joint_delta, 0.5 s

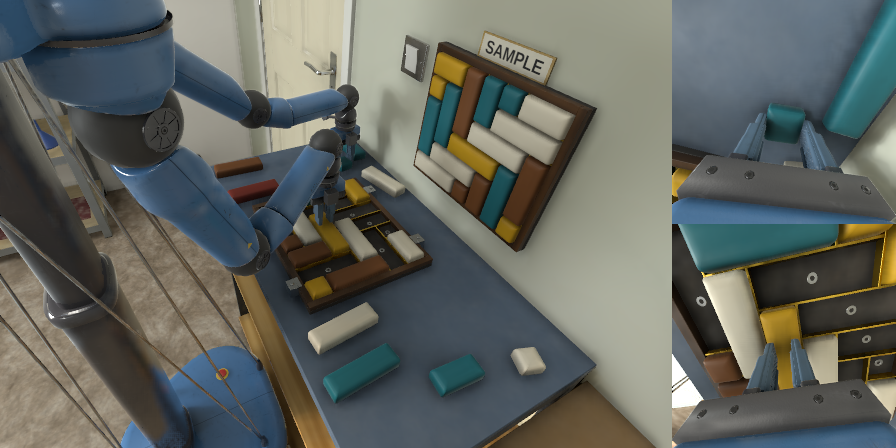R joints -34 17 96 0 -113 123, 452 31 62, 0 0 -100, 100 1 0, 22. L joints 10 42 48 0 -90 -90, 662 314 32, 1 0 -100, 98 18 1, 48. Torso joints 845. Base. Camera 99 -677 741, 36 66 -66, 89 -45 4

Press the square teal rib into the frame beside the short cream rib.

R529480529499491471500 L500501498500501500490 B500500500
